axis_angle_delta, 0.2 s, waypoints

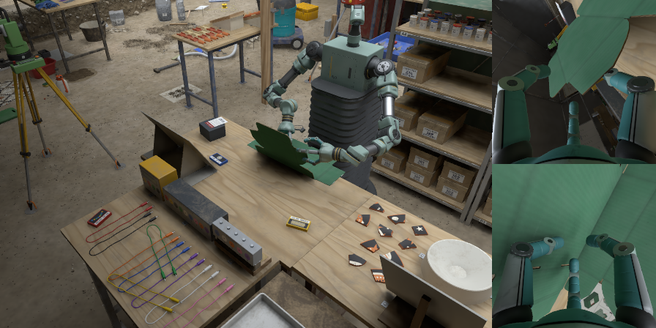R 494 -63 811, 60 37 -71, 77 -1 64, 41, tips 0 -26 145, 26 15 147, -26 15 147. L 622 163 974, 24 -95 -18, -4 17 -98, 82, tips 0 50 147, 42 -24 147, -42 -24 147. Base. Camera 1853 1063 2030, -55 -58 -60, -70 71 -4

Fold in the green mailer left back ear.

right position: -0.4 -0.3 -1.6; rotation: -0.87 0.47 0.12 1.2; gripper: 6.8; thumb: 0.0 -3.9 0.4; index: 0.0 0.0 0.0; middle: 0.0 0.0 0.0
left position: 4.8 2.4 -2.6; rotation: 0.19 -0.16 0.97 9.0; gripper: 8.2; thumb: 0.0 0.0 0.0; index: 0.0 0.0 0.0; middle: 0.0 0.0 0.0
base: 0.0 0.0 0.0
